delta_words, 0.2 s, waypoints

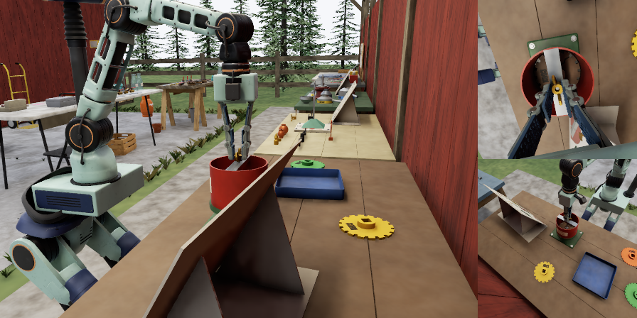R -7 227 881, 0 100 0, 99 0 -17, 19. Base. Camera 417, -1 27 96, 100 2 0

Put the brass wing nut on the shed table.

R left 2 up 17 near 3 close 19 B500500500
